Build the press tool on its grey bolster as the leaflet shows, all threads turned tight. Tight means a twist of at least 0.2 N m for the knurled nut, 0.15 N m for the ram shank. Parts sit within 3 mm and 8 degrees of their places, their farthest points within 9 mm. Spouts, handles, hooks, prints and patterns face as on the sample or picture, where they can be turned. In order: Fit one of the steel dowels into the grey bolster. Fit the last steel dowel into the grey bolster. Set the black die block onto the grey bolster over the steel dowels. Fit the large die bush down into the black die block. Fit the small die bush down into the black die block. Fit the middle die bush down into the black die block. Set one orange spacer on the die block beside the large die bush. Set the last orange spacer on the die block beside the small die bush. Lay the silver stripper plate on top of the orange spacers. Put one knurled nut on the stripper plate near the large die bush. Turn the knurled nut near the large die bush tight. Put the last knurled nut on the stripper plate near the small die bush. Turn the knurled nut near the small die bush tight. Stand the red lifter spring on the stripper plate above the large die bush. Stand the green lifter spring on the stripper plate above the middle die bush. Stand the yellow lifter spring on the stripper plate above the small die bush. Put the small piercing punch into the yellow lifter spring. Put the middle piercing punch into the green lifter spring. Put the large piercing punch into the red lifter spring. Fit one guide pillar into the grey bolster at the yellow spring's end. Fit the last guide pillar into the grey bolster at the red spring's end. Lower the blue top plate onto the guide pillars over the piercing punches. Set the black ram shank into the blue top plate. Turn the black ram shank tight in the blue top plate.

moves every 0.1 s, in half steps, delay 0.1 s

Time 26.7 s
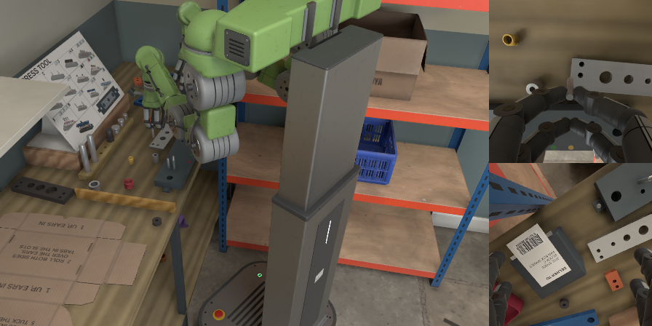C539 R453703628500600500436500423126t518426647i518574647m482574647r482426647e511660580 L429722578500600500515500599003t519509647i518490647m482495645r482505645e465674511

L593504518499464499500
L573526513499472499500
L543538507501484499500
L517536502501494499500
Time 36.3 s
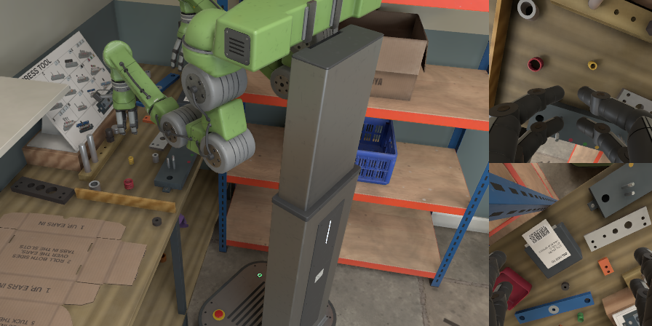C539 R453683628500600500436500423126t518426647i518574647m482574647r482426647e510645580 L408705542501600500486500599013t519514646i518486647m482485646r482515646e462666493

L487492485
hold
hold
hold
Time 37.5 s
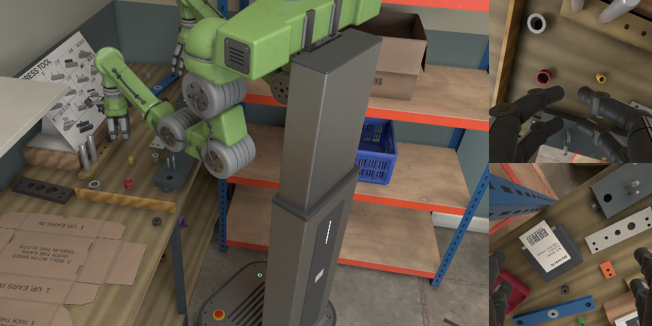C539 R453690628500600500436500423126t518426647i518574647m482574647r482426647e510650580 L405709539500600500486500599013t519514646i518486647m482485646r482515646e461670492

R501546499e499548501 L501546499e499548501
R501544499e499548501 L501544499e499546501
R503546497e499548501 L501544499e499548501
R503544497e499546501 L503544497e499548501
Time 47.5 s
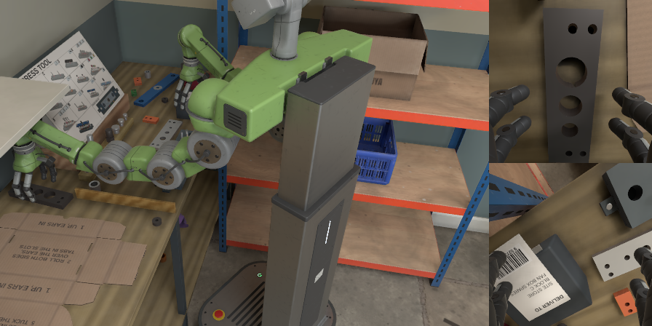C539 R453724627500600500436500423126t518426647i518574647m482574647r482426647e510686580 L342740510500600500473500404085t518550647i518450647m482449647r482551647e414698491

hold
hold
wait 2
L503512500t500494500i500504500m500505500r500495500
L503524500t500488500i500510500m500511500r500489500
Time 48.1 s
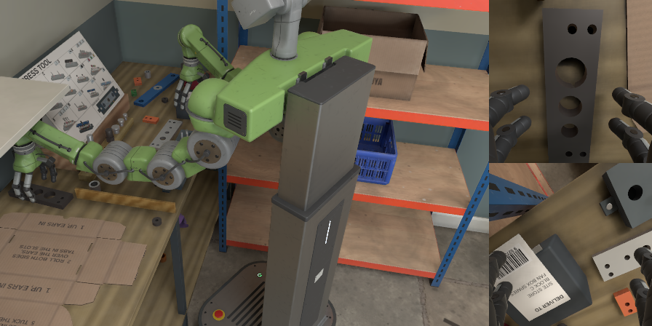C539 R453724627500600500436500423126t518426647i518574647m482574647r482426647e510686580 L342741509500600500472500404085t518550647i518450647m482449647r482551647e414698490

L504528498t500488500i500511500m500512500r500488500
L503522500i500511500m500512500r500488500
L503514500t500496500i500512500m500512500r500488500
Lt500496500i500505500m500505500r500495500
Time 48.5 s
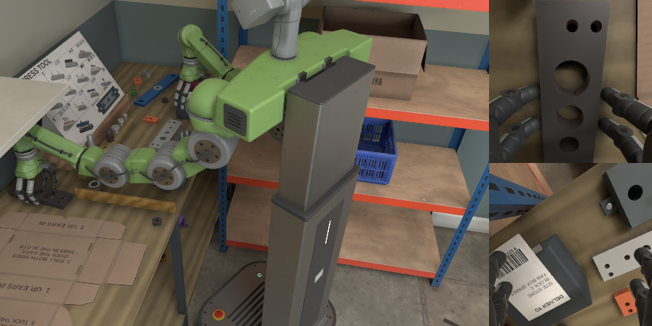C539 R453724627500600500436500423126t518426647i518574647m482574647r482426647e510686580 L342747510500600500472500404058t518537647i518463647m482464647r482536647e415701490

Lt500495500i500505500m500500499r500499500
L504498498t500499499i500502499m500502499r500498499
Lt500486497i500522495m500522495r500478495
Lt500472491i500541484m500541485r500459485
Lt500463485i500552474m500552475r500448475
hold
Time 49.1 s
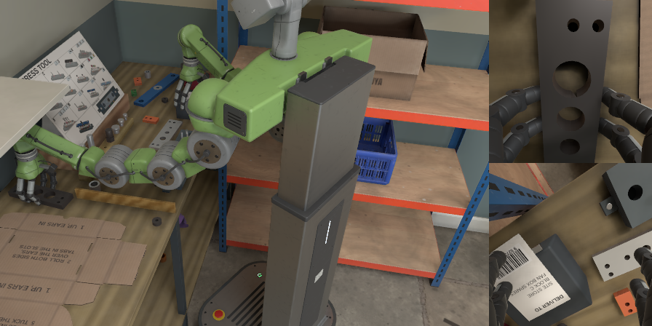C539 R453724627500600500436500423126t518426647i518574647m482574647r482426647e510686580 L342747510500600500472500404051t518534646i518467646m482467646r482534646e415701490

Lt500464486
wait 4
L503494500
hold
hold
L506482497
L511470491
L526464472499506501500
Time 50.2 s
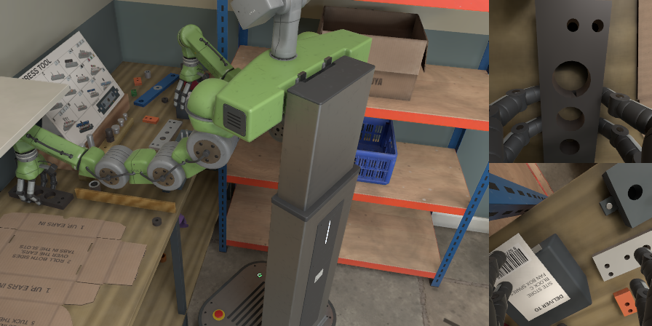C539 R453724627500600500436500423126t518426647i518574647m482574647r482426647e510686580 L342746509500600500472500404051t518534646i518466646m482466646r482534646e416701490

L546466450497514503500
L561474431496518504500
L567470423496520504500
L571476421497522503500
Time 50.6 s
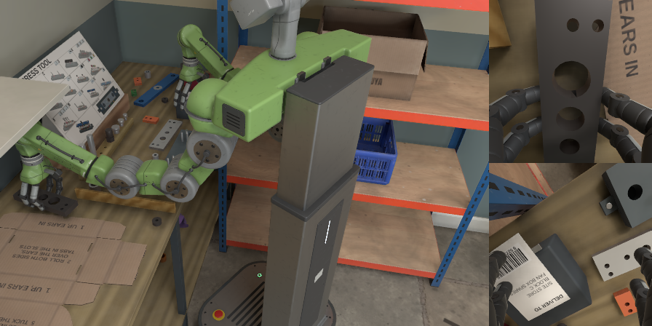C539 R453724627500600500436500423126t518426647i518574647m482574647r482426647e510686580 L354742496497600498461497408051t518533646i518466646m482466646r482534646e426707483

L571484424496522502500
L579488437496524504500
L588480453499526507500
L593470486502526510500
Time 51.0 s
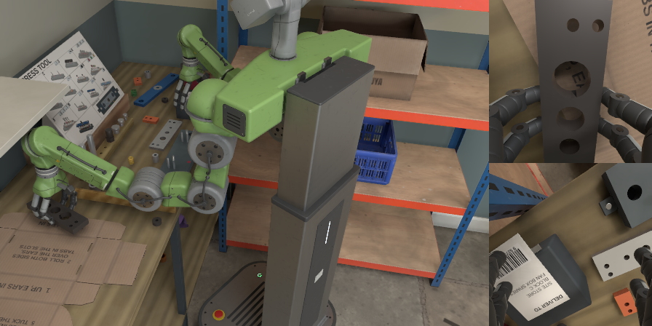C539 R453724627501600500436500423126t518426647i518574647m482574647r482426647e510686580 L367742483494600497447494415051t518534646i518466646m482466646r482534646e439710477

L590462521505526510500
L578458554506522511500
L563456573509518511500
L554458583510516510500
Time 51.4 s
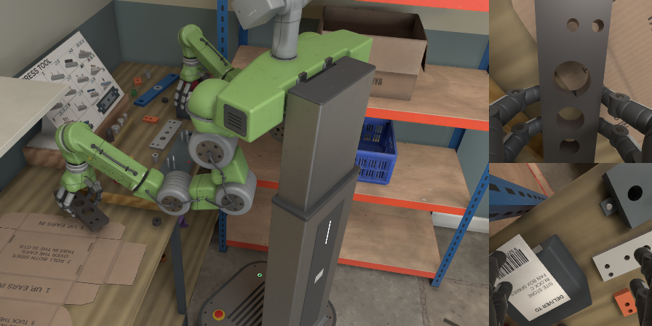C539 R453724627500600500436500423126t518426647i518574647m482574647r482426647e510686581 L386735491484599503433492426051t518533646i518466646m482466646r482534646e461712476

L548460586509514508500e534494513
L545464592506512508500e523496516
L543466595506512505500e515494519
L539472596504514504500e502490524
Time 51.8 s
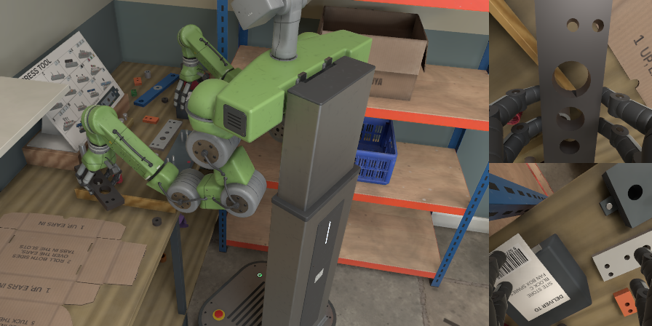C539 R453724627500600500436500423126t518426647i518574647m482574647r482426647e509686581 L395729510480597509427491432051t518533646i518466646m482466646r482534646e467711480

Re499502501 L533476597501514501500e495486528
L529482598500512497500
L526486598497512494500
L522492600494512492500
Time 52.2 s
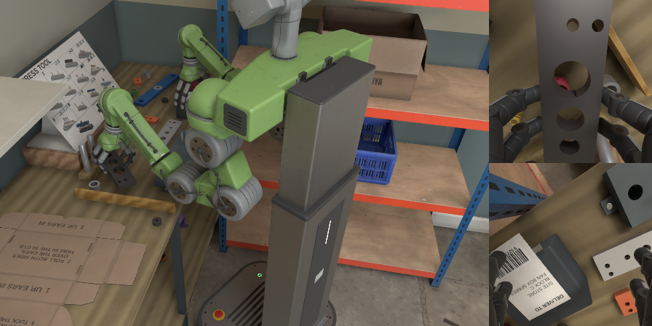C539 R453724627500600500436500423126t518426647i518574647m482574647r482426647e509686581 L401728531482598510421492439051t518533646i518466646m482466646r482534646e465708487

L517496601494514489500
L515500599493512488500
L512502593493512488500
L510504589494512489500
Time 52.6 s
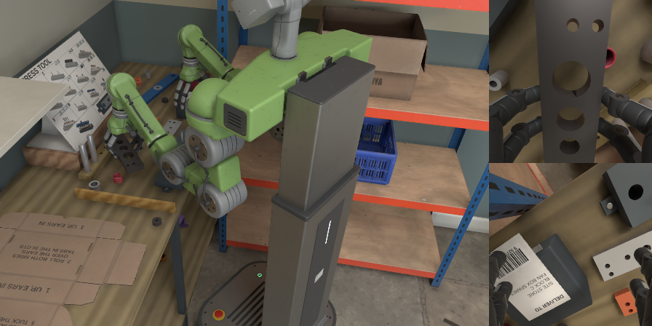C539 R453724628500600500436500423126t518426647i518574647m482574647r482426647e510686580 L403730550491599504416495446051t518533646i518466646m482466646r482534646e459703497

L508502582494510489500
L508502565495508490500
L506500544498506493500
L503496520
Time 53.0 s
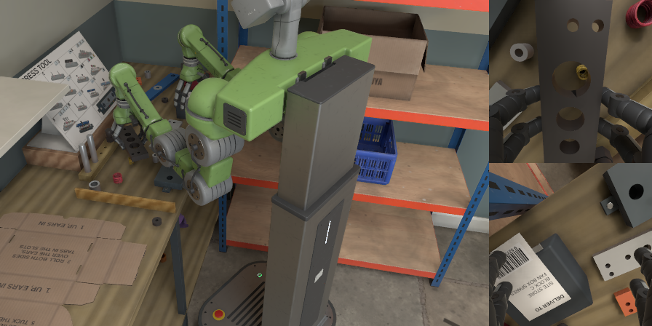C539 R453724628500600500436500423126t518426647i518574647m482574647r482426647e510686580 L405733566500600499412499452051t518533646i518466646m482466646r482534646e453698510

hold
hold
hold
hold
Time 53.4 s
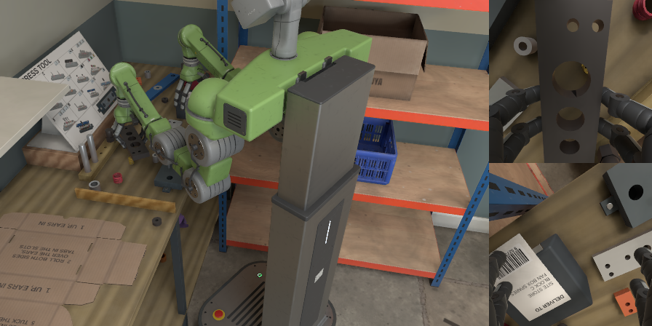C539 R453724627500600500436500423126t518426647i518574647m482574647r482426647e510686580 L405733568500600500412500453051t518534646i518466646m482467646r482534646e452698512

hold
L500492497
hold
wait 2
R504496498 L501488499
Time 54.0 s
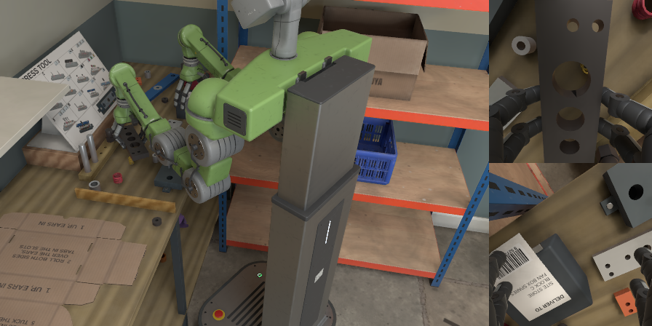C539 R453724628500600500436500423126t518426647i518574647m482574647r482426647e510686580 L405734567500600500412500453051t518534646i518466646m482467646r482534646e452698512

R504486498e497490503 L501478499e496484504
R503472497e497476503 L503464497e497470503
R503460497e497464503 L503452497e497456503
R503450497e496456504 L503442497e497448503
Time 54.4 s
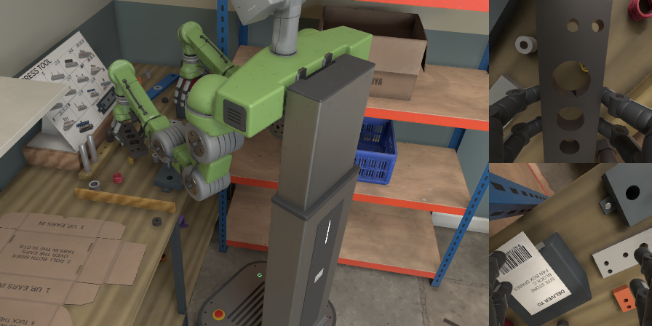C539 R453720628500600500436500423126t518426647i518574647m482574647r482426647e510683580 L405730567500600500412500453051t518534646i518466646m482467646r482534646e452696512

R503442497e496448504 L503434497e496440504
R503444497e497448503 L501434499e496442504
R503450497e497454503 L503444500e496448504
R503456497e497458503 L504450498e497454503
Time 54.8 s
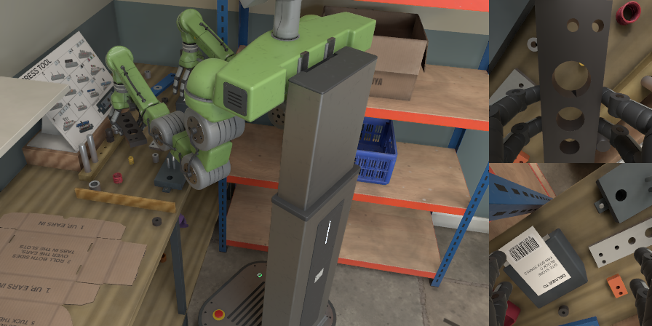C539 R453708628500600500436500423126t518426647i518574647m482574647r482426647e510670580 L405717568500600500412500453051t518534646i518466646m482467646r482534646e451682512

R501456499e497458503 L503450497e497454503
R504456498e497458503 L503448497e497452503
R504452498e497458503 L503446497e496450504
R503454497e497458503 L503446497e496452504
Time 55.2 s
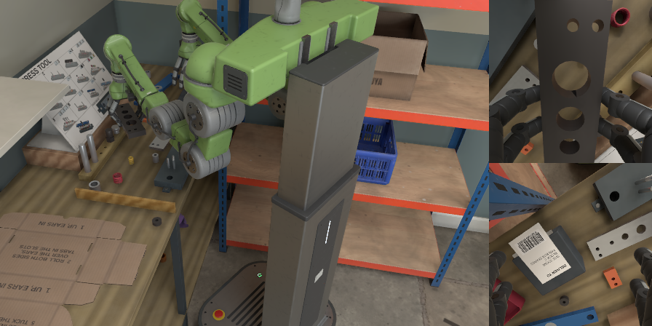C539 R453700628500600500436500423126t518426647i518574647m482574647r482426647e510663580 L405709568500600500412500453051t518534646i518466646m482467646r482534646e452675512

R503456497e497458503 L503446497e496452504
R503456497e497458503 L503448497e496452504
R503456497e497460503 L504450498e496454504
R503458497e497462503 L504450498e496454504
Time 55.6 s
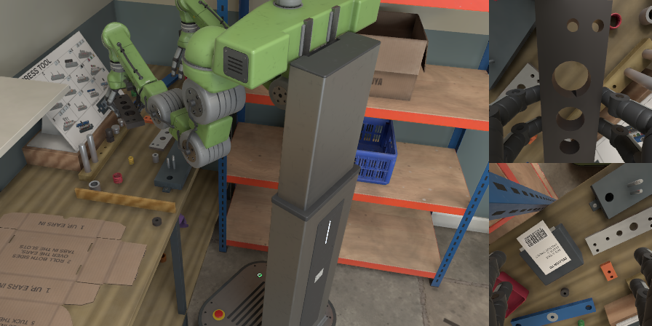C539 R453689628500600500436500423126t518426647i518574647m482574647r482426647e510652580 L405699567500600500412500453051t518534646i518466646m482467646r482534646e452664512

R504464496e497466503 L503456497e496460504
R506474497e499476501 L503466497e496470502
hold
Re497498503 Le497492503
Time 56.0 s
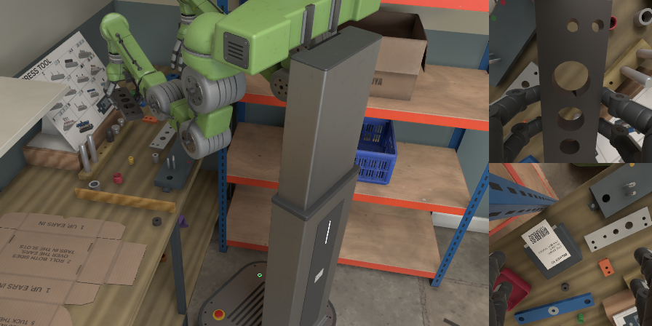C539 R453684628500600500436500423126t518426647i518574647m482574647r482426647e510647580 L405694567500600500412500453051t518534646i518466646m482467646r482534646e452659512

hold
Re497498503 L501488499e496492504
R503496497
L506490497
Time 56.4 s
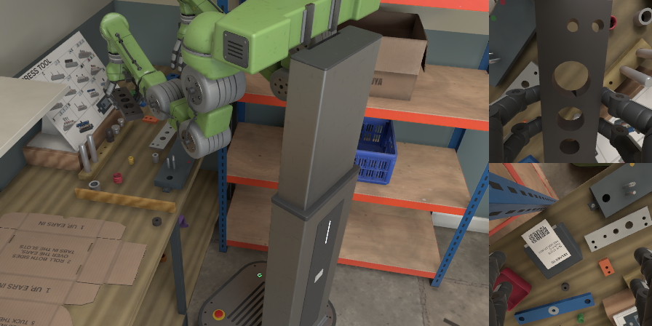C539 R453684628500600500436500423126t518426647i518574647m482574647r482426647e510646580 L404694568500600500412500453051t518534646i518466646m482467646r482534646e452658512

L518498495501506501500
L532506495501516501500e518510492
Re496502504 L555520494500528500500e535510480
L576532492500536500500
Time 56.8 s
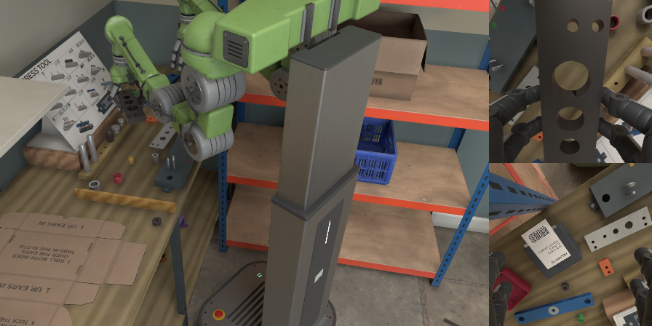C539 R453684628500600500436500423126t518426647i518574647m482574647r482426647e510646580 L411698567500600500407500463051t518534646i518466646m482467646r482534646e456661509

L589542490500542500500
L592544490501546501500
L593544491500546500500
L590546491500544500500
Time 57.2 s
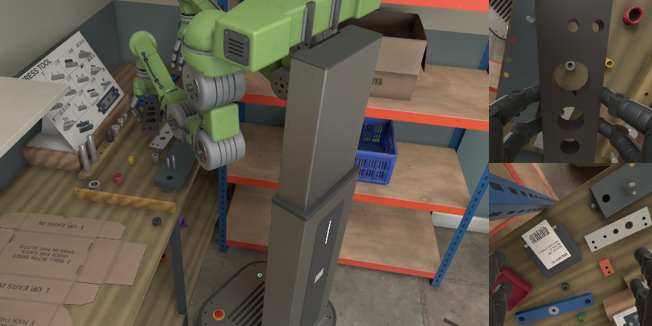C539 R453684628500600500436500423126t518426647i518574647m482574647r482426647e510647580 L427707565499600501400499491051t518534646i518466646m482467646r482534646e465668503

L576552492501538499500
L558556491501530499500
L532548495500516500500
L511534497500506500500
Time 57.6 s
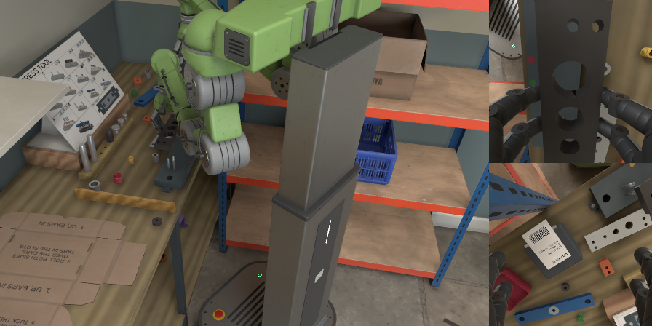C539 R454684628500600500436500423126t518426647i518574647m482574647r482426647e510647581 L442722564499600501401499517051t518533646i518466646m482466646r482534646e475679496

L501512499
hold
hold
L503492497
hold
